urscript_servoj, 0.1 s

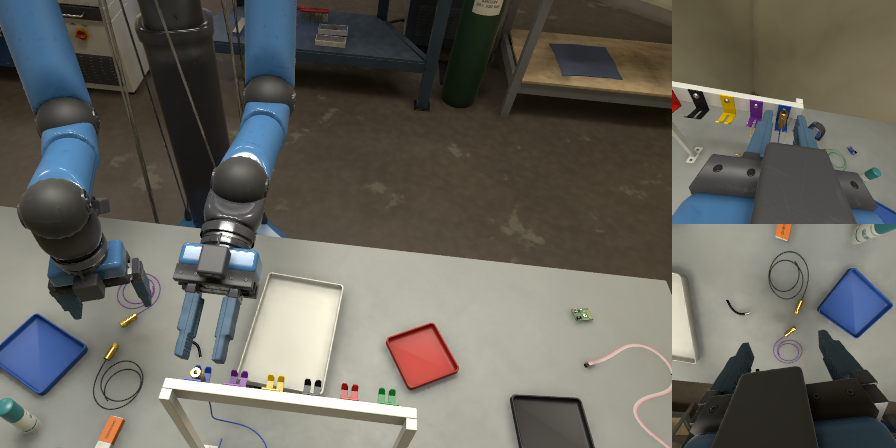R joints -9 25 90 0 -115 9, 564 -140 131, 0 0 -100, 0 -100 0, 94. L joints -15 24 88 8 -38 -7, 754 11 283, 91 -34 -26, -35 -94 0, 32. Torso joints 756. Base. Camera 1026 79 815, -61 19 -77, 24 97 5
servoj([-0.1544, 0.4334, 1.5677, -0.0004, -2.0010, 0.1540]) # right
rq_move(0) # right
servoj([-0.2692, 0.4203, 1.5414, 0.1353, -0.6565, -0.1305]) # left
rq_move(168) # left
set_torso([0.756])
set_base([0.000, 0.000, 0.0000])

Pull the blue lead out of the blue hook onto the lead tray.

servoj([-0.1546, 0.4330, 1.5685, -0.0003, -2.0016, 0.1542]) # right
servoj([-0.2722, 0.4514, 1.4808, 0.1356, -0.6273, -0.1318]) # left
